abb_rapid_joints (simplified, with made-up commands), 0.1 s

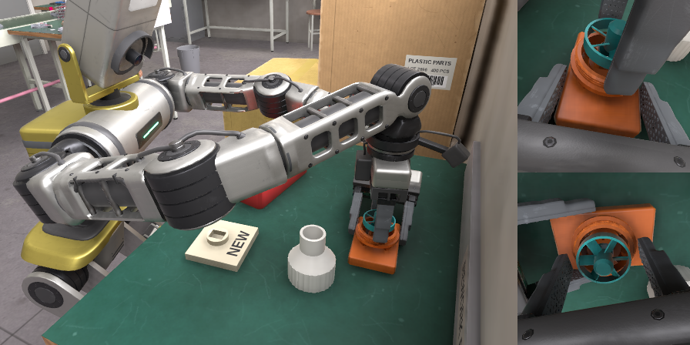R joints 108 23 -95 60 -76 100 -139, 553 -162 917, 0 0 -100, -5 -100 0, 66. L joints 94 -5 -112 30 -2 69 -88, 557 -142 877, -19 -89 -42, -98 21 0, 71. Torso joints 228. Base. Camera 458 -662 1296, -16 84 -51, 99 16 -4
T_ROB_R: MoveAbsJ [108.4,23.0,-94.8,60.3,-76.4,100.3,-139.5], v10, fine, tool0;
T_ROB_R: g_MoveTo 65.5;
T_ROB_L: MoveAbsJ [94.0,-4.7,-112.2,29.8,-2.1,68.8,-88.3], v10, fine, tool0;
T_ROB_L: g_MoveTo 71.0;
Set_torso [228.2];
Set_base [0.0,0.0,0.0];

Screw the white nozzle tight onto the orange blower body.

T_ROB_R: MoveAbsJ [108.5,23.0,-94.7,60.2,-76.4,100.5,-139.8], v10, fine, tool0;
T_ROB_L: MoveAbsJ [94.0,-4.7,-112.3,29.9,-2.1,68.7,-88.3], v10, fine, tool0;
T_ROB_L: g_MoveTo 57.4;
